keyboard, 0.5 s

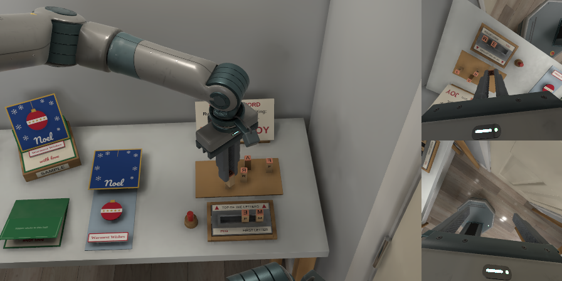R 35 779 218, 0 100 0, 46 0 -89, 128. L 8 903 679, 0 100 0, -77 0 -64, 15. Base. Camera 1007, -3 76 65, 100 3 0

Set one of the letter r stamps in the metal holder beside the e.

L> d7 f7 s56 q38 x6
